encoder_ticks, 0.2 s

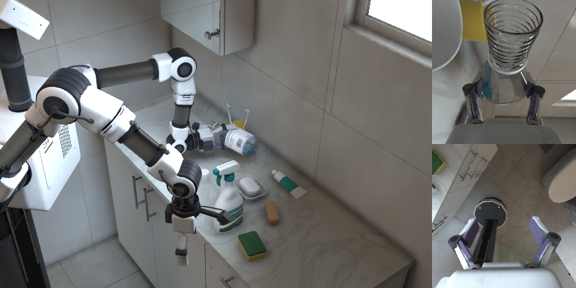R joints 145 0 98 0 -47 0, 564 -247 330, 0 0 -100, 0 -100 0, 96. L joints 96 34 106 -7 99 81, 563 529 127, 89 46 -4, 7 -5 100, 70. Torso joints 786. Camera 802 -1183 1346, -14 80 -59, 99 17 0
3701,2049,3166,2046,1514,2049,96,3137,2439,3256,1969,3175,2974,70,786

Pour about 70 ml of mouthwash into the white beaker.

3701,2049,3166,2046,1515,2049,96,3153,2442,3268,1977,3122,2888,58,786
